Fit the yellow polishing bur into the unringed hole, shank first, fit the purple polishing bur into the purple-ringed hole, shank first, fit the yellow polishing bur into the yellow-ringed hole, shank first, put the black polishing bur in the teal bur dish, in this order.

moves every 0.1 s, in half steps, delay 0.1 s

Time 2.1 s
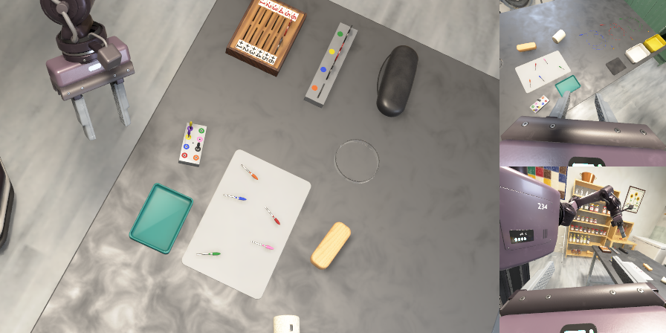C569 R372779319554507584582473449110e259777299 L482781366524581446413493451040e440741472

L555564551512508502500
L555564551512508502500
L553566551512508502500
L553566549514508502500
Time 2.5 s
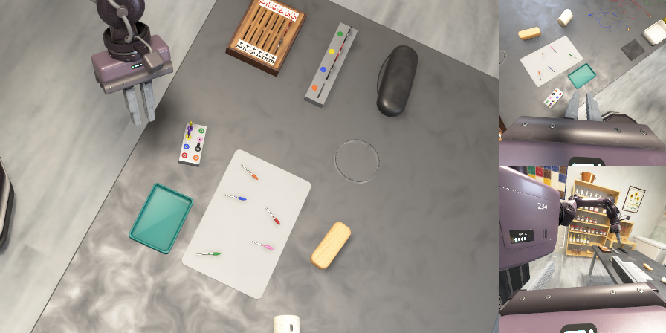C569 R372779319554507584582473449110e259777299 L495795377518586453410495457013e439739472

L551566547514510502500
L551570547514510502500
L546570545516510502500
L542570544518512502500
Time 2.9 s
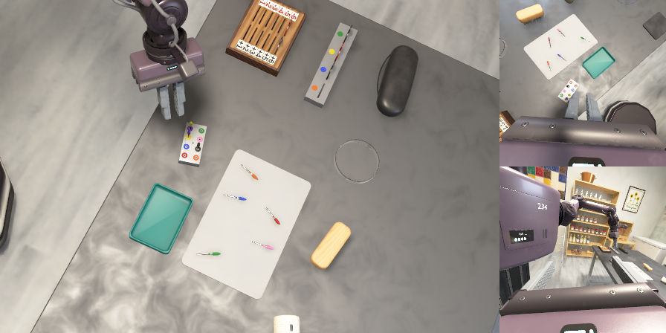C569 R372779319555507584582473449110e259777299 L507811388513591461407498463013e443737468

L534564538518512502500
L524556528518512504500
L514544520514508502500
L508532512508506500500
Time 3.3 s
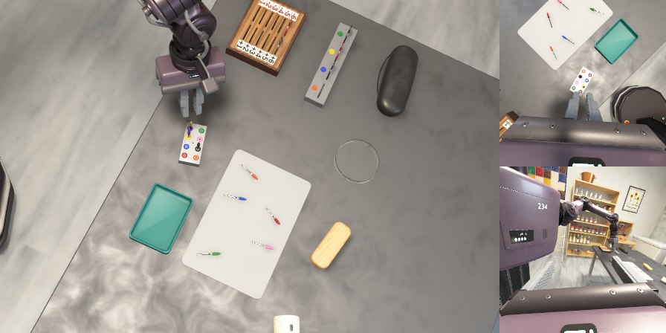C569 R372779319555507584582473449110e259777299 L514825395507596472404499472013e451739461

L502516508504502500500
L500504504502500500500
hold
hold
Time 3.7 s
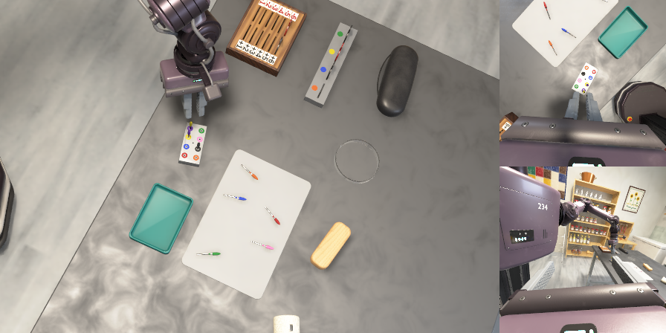C569 R372779319554507584582473449110e259777299 L515829396507597475403500474013e454740459

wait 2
L496496500
L494496502
L496496502
Le502508502
hold
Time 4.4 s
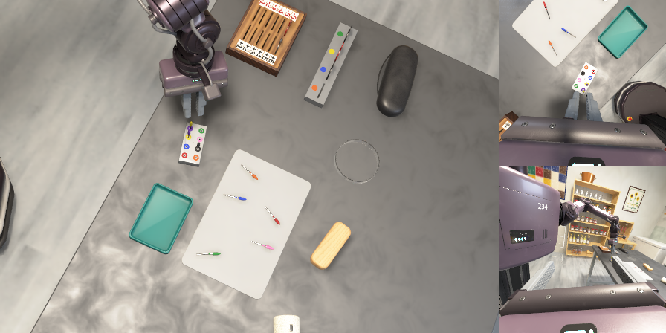C569 R372779319554507584582473449110e259777299 L515828396507597475404500474013e454740459

hold
L496504498
L494514492
L494522492
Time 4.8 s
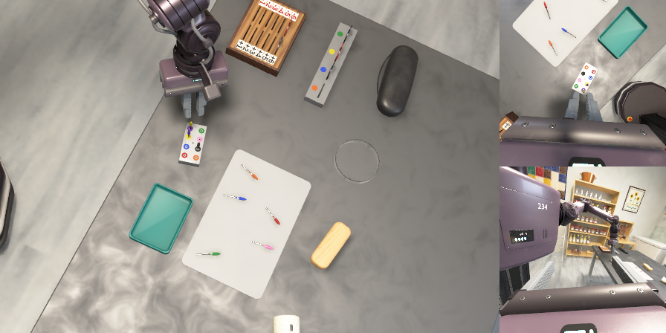C569 R372779319554507584582473449110e259777299 L515829396507597475404500474013e454741459

L496526498
L498528502
L498528502
L498524500
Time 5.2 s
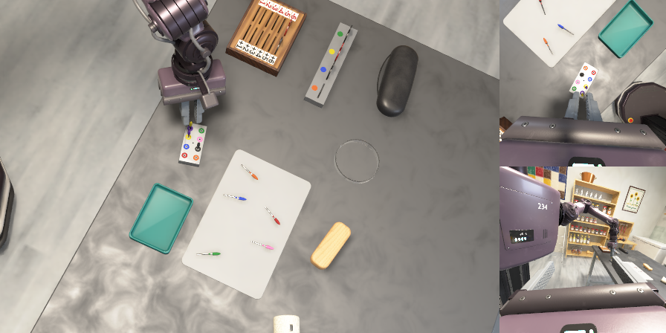C569 R372779319554507584582473449110e259777299 L515835395506597475404500474013e455742458

L496518500
L498510500
hold
hold
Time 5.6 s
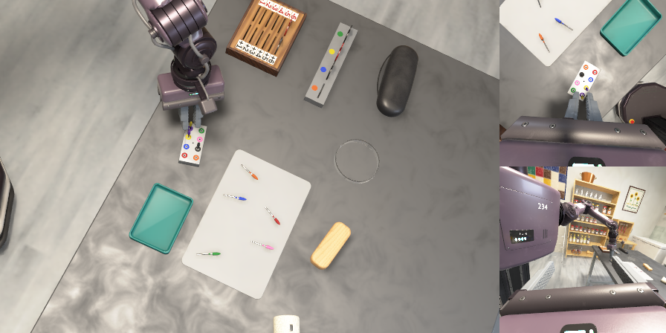C569 R372779319554507584582473449110e259777299 L515839395506597475404500474013e456744457

L496496502500500498487
hold
hold
L498498500
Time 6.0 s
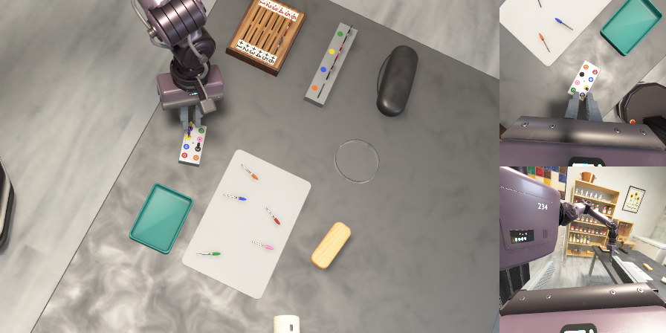C569 R372779319554507584582473449110e259777299 L514839395507597475404500474013e456743458

hold
hold
hold
hold
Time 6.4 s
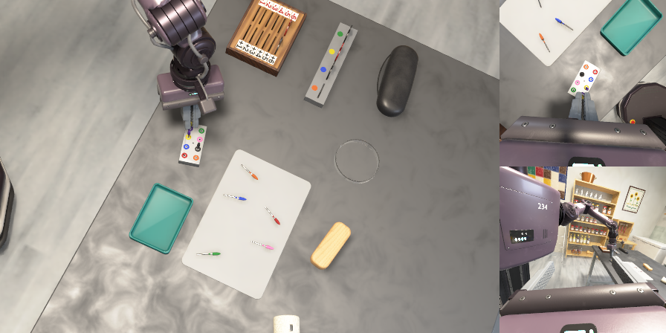C569 R372779319554507584582473449110e259777299 L515839395507597475404500474004e456743458

L498498500502500500500
L498496500
L498488500502500502500
L498482502
L498486502
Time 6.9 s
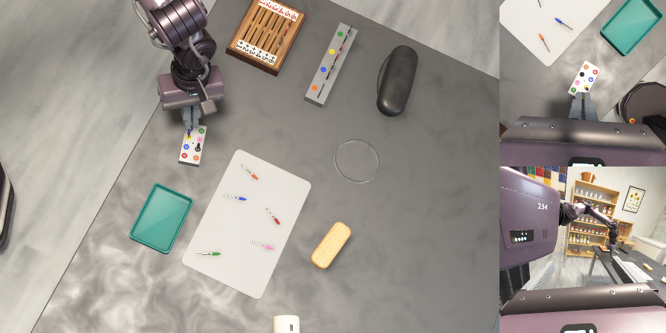C569 R372779319554507584582473449110e259777299 L515839395506597476403500474004e456744457

hold
hold
hold
L498494500
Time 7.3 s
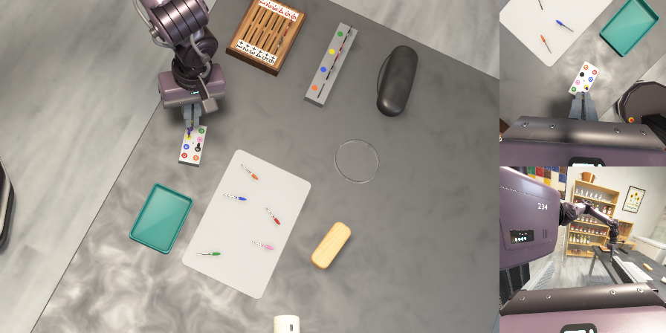C569 R372779319554507584582473449110e259777299 L515837395506597477404500474004e456743457

L496486500
L496476502
L498468502
L498460500
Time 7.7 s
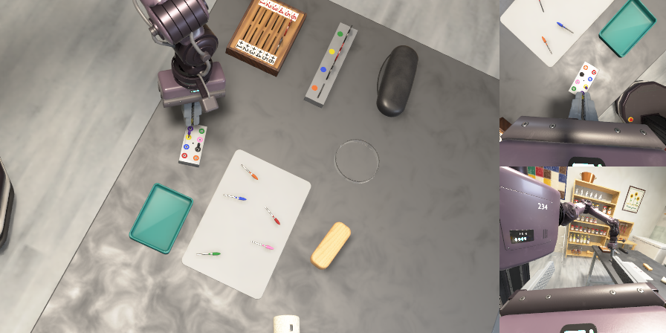C569 R372779319554507584582473449110e259777299 L515835395506597477404500474004e456742458

L498458500500498500500
L498466494500486498500
L500478486498472498500
L502488478498466500500
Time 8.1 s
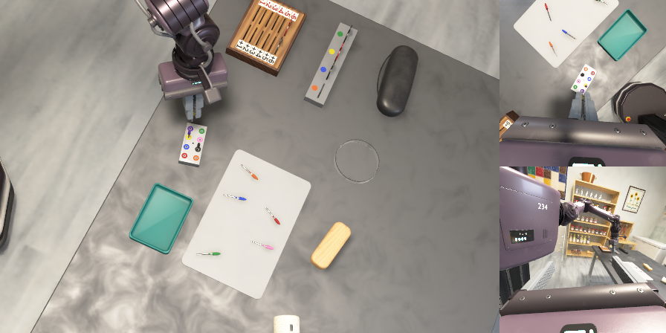C569 R372779319554507584582473449110e259777299 L515827394508597477405500469004e454740458

L504494472498464500500
L504504476498464498500
L502514482498468498500
L498526492500480500500
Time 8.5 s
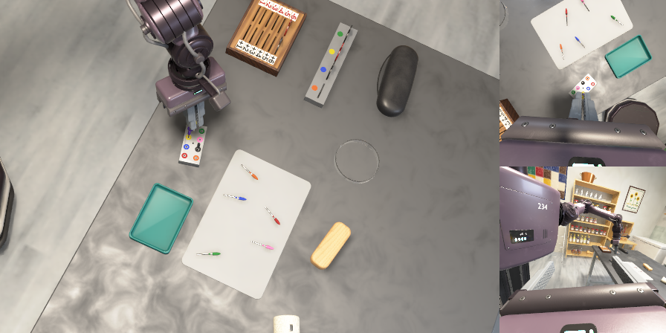C569 R372779319554507584582474449110e259777299 L516826389514597478417500445004e456743457

L496534498
L498534500
L498528502
L498516502
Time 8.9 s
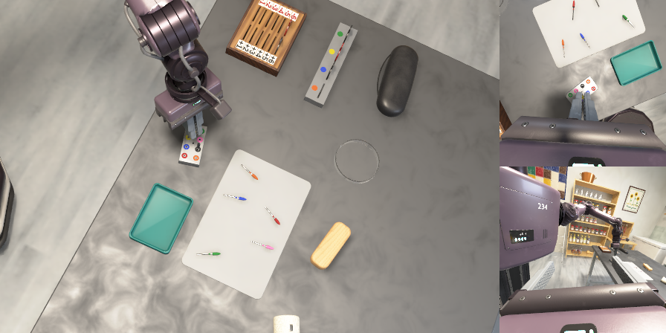C569 R372779319554507584582473449110e259777299 L516833388516597480422500438004e458745456

L496508502
hold
L498498500
hold
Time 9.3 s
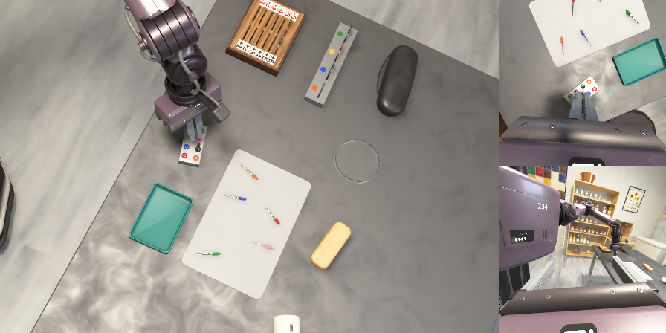C569 R372779319554507584582473449110e259777299 L516836388516597480422500438004e458746456

hold
L498500500
L498502500
L498504500
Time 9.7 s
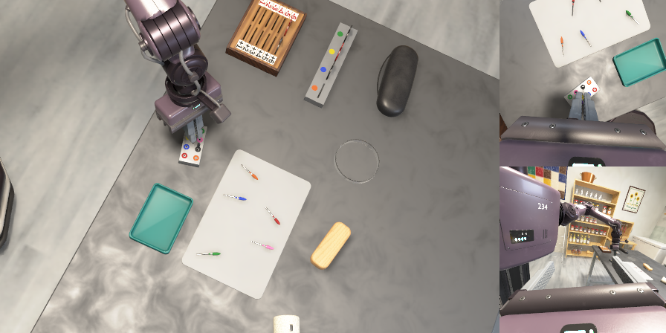C569 R372779319554507584582473449110e259777299 L516836388516597480422500438004e458746456

L498504500
hold
hold
hold
L498502502
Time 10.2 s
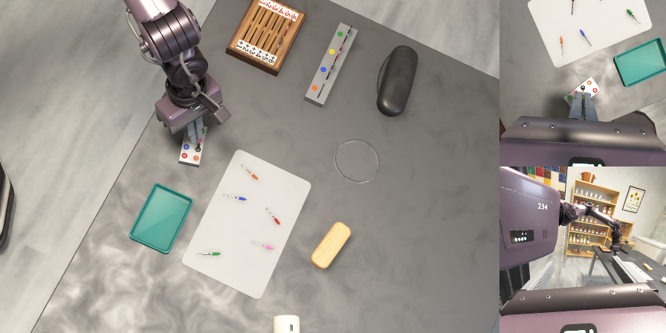C569 R372779319554507584582473449110e259777299 L516837387516597480422500438004e459746455

L498508502
L496510502
L496508500
L498504500
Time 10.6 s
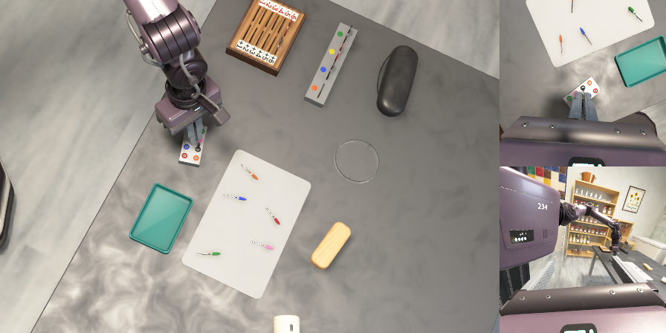C569 R372779319554507584582473449110e259777299 L516839388516597480422500438004e459747455

hold
L498498502
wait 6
L498498502500500498510
hold
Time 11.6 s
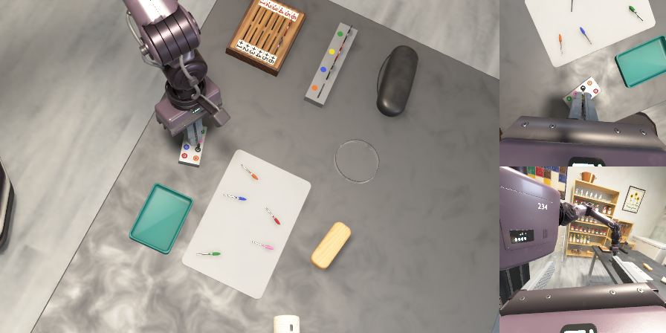C569 R372779319554507584582473449110e259777299 L516839387516597480422500438004e459747455

L496498502500500500500
hold
hold
L498498500
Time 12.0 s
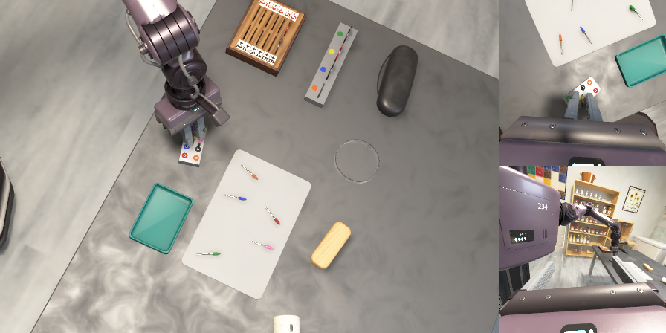C569 R372779319554507584582473449110e259777299 L516840388516597480422500438014e459747455

hold
hold
hold
L498490502e500510504
L498482502e500506502
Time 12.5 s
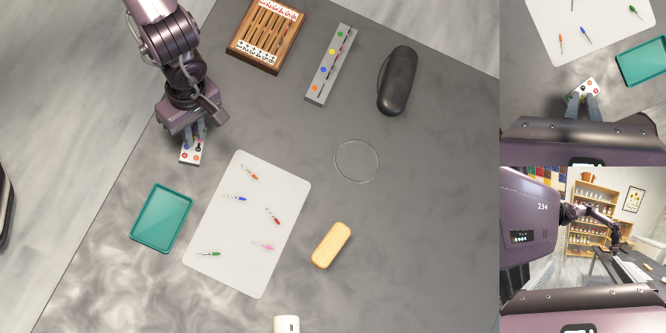C569 R372779319554507584582473449110e259777299 L516840388516597480422500438014e459747455

L498476500
L496474502500502500500
L492474506494512496500
L488482512488522492500
